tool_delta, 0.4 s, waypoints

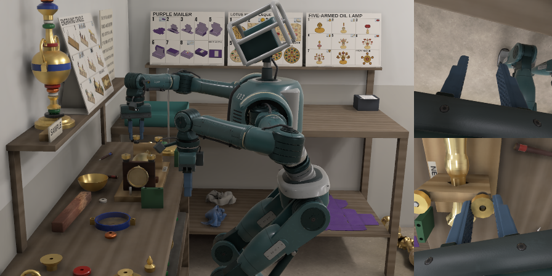R -261 523 2008, 0 100 0, -97 0 -24, 28. L -51 560 1533, 0 100 0, 3 0 100, 40. Base. Camera 1420, 0 25 97, 100 -1 0

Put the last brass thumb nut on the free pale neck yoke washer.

R501498502501500574473 L500500500 B500500500
